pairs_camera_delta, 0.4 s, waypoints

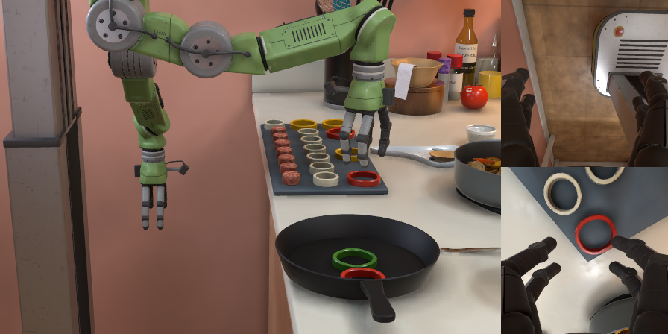R 223 -26 1574, 0 95 31, 52 -26 81, 64, tips 19 -40 146, 18 40 146, -18 40 146, -18 -40 146. L -250 123 2122, 0 95 31, 4 31 -95, 126, tips 18 74 147, 18 -74 147, -18 -74 147, -18 74 147. Base. Camera 1455, 0 -95 -31

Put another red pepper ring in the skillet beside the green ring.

R: position x=+2 y=+11 z=+28 rotation rx=+0.5 ry=-3.9 rz=-1.1 grip=+1 thumb thumb_x=+0 thumb_y=-1 thumb_z=+0 index index_x=+0 index_y=+1 index_z=+0 middle middle_x=+0 middle_y=+1 middle_z=+0 | L: position x=+0 y=+0 z=+0 rotation rx=+0.0 ry=+0.0 rz=-0.1 | base forward=+0 left=+0 turn_left=+0.0
